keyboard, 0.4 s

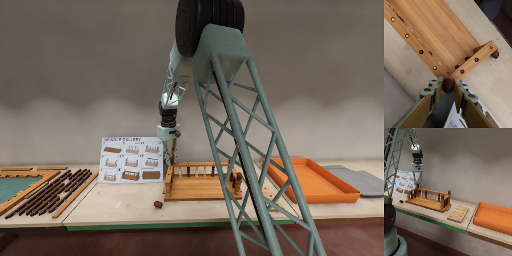R -136 479 707, 0 100 0, -73 0 -69, 27. Base. Head -21 20. Camera 1482, 0 34 94, 100 0 0

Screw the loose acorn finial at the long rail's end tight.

> e4 z12
